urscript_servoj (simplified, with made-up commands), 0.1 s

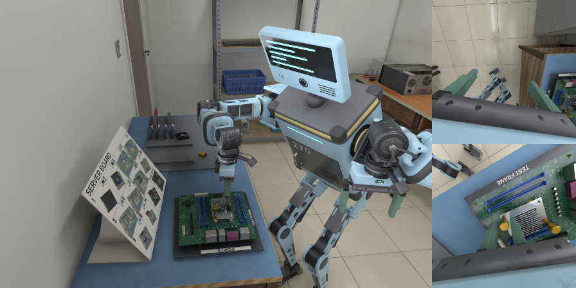R joints 126 17 -84 90 -87 97 -64, 518 -35 95, 0 0 -100, 66 75 0, 27. L joints 152 75 -87 118 113 -114 93, 380 379 225, -1 0 -100, 71 -71 -1, 110. Torso joints 330. Base. Camera 1043 647 751, -50 -72 -48, -82 58 -1
right: servoj([2.1939, 0.2950, -1.4682, 1.5776, -1.5152, 1.6878, -1.1257])
right: rq_move(194)
left: servoj([2.6484, 1.3087, -1.5202, 2.0592, 1.9743, -1.9901, 1.6246])
left: rq_move(0)
set_torso([0.330])
set_base([0.000, 0.000, 0.0000])

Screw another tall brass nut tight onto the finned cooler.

right: servoj([2.1831, 0.2946, -1.4539, 1.5772, -1.5240, 1.6978, -1.6059])
set_base([0.000, 0.000, 0.0001])
